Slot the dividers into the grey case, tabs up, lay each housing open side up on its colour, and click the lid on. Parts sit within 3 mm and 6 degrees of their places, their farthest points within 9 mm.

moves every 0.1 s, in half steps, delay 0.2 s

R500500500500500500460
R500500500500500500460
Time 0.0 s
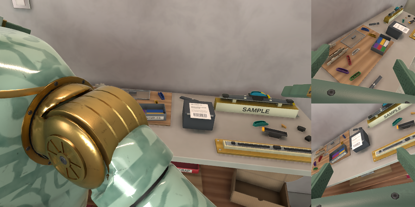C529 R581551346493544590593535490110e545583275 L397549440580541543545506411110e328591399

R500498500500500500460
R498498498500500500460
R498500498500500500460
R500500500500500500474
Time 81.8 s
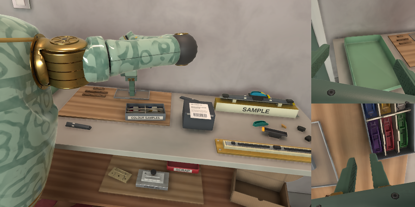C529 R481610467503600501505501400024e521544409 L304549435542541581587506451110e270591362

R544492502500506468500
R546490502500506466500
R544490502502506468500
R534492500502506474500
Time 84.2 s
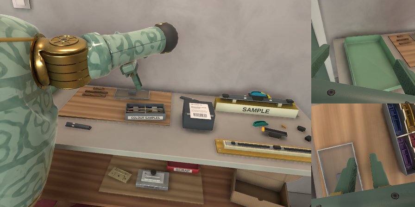C529 R485610486538592499497500400024e502541431 L304549435542541581587506451110e270591362

R472520546
R486522524
R496514508
R500504502
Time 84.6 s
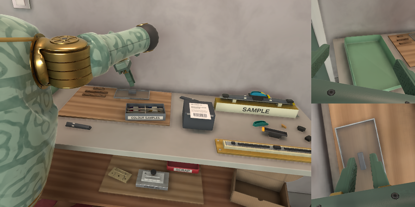C529 R477614498538592499497500400024e491545439 L304549435542541581587506451110e270591362

hold
hold
hold
R504510500
R508522500
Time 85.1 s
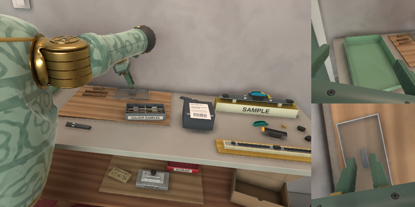C529 R477615499538592499497500400024e491545439 L304549435542541581587506451110e270591362

R506530498
R504534498
R500528500
R500518500
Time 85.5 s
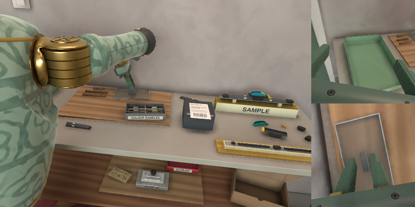C529 R478621499538592499497500400024e491549439 L304549435542541581587506451110e270591362

R500508500
hold
hold
R500498498500500500476
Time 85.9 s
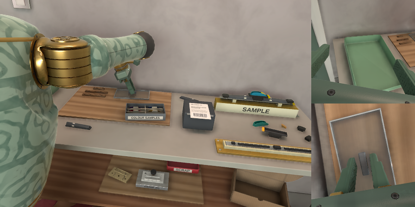C529 R478624499539592499497501400024e490550439 L304549435542541581587506451110e270591362

hold
hold
hold
R500496500
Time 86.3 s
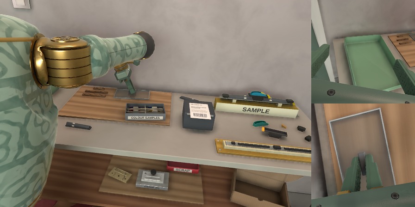C529 R478624499539592499497500400010e490550439 L304549435542541581587506451110e270591362

R502474498
R504452490
R514442462500498500500
R526444430500496500500
R536462406498496500500
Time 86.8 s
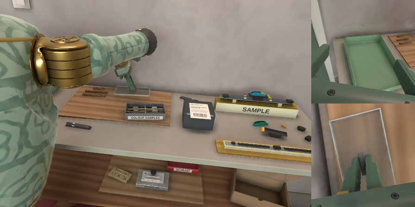C529 R480616496539592500498501400010e495545437 L304549435543541581587506451110e270591362

R542484396498496500500
R542496392498496500500
R542500390498496500500
R540502396498494500500
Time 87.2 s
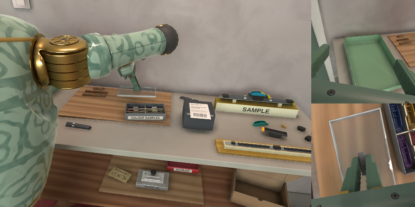C529 R488611475539592502502502400010e513541421 L304549435543541581587506451110e270591362

R536504406
R526512430498498500500
R516518456498498500500
R508512480
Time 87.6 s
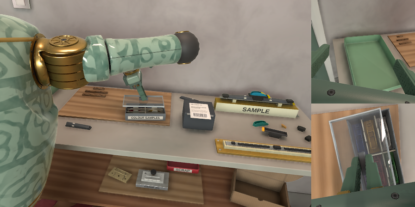C529 R495612456538592503505501400010e523543405 L304549435543541581587506451110e270591362

R502504494
hold
hold
hold
R500504498
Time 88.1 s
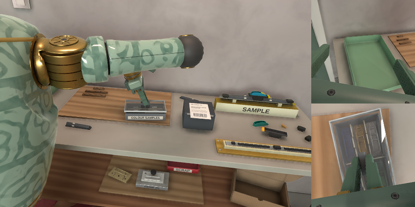C529 R496614453539592503505501400010e524543403 L304549435542541581587506451110e270591362

R502510498
R502512498
R502512498
R500512500
R500514498
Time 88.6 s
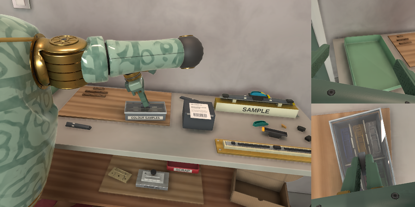C529 R497616453539592503505501400010e524544403 L304549435542541581587506451110e270591362

R502514498
R502518496
hold
hold
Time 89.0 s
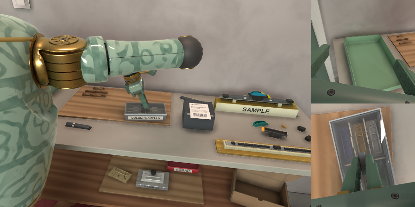C529 R497617453539592503505501400010e524545403 L304549435543541581587506451110e270591362

R500500500500500500500
hold
R500500500
R500498498500500500510
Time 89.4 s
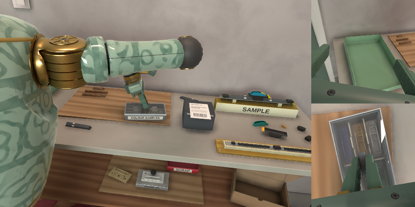C529 R496617453539592503506501400010e524545403 L304549435542541581587506451110e270591362

R500498498500500500507
hold
hold
R500496500
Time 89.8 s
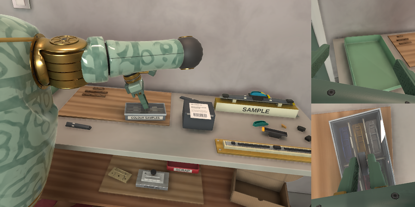C529 R496617453539592503506501400017e524545403 L304549435542541581587506451110e270591362

R500482500
R500462498
R498440496
R494426490500500498540
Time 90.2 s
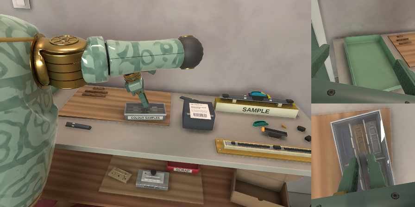C529 R496613453539592503505501400017e524544402 L304549435542541581587506451110e270591362

R488420476500500498540
R482422464498500500540
R478434456498500500510
R476450454
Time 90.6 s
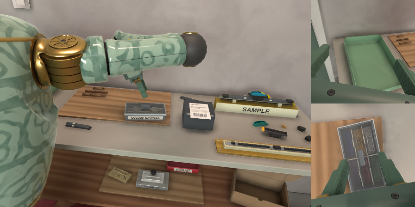C529 R494597448539592504506501400059e526540398 L304549435542541581587506451110e270591362

R480466462
R488478472
R494490486
R498496496
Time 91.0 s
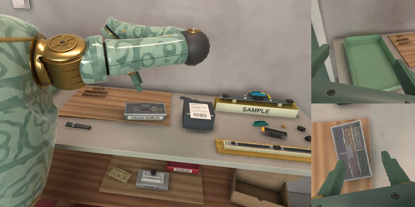C529 R490589440539592503506501400060e527539396 L304549435542541581587506451110e270591362

hold
hold
hold
hold
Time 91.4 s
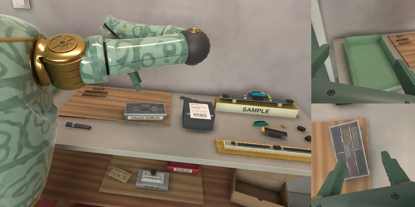C529 R489588440539592503506501400060e526538396 L304549435542541581587506451110e270591362

hold
hold
hold
hold
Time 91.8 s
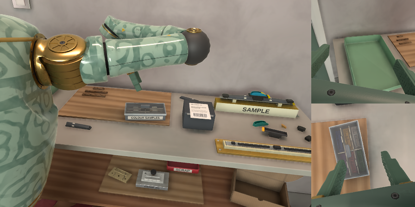C529 R489588440539592503506501400060e526538396 L304549435542541581587506451110e270591362

hold
hold
hold
hold
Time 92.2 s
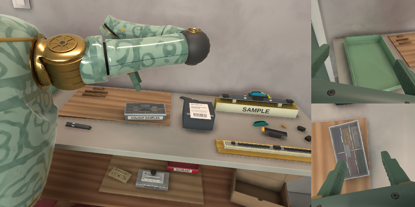C529 R489588440539592503506501400060e526538396 L304549435542541581587506451110e270591362

done
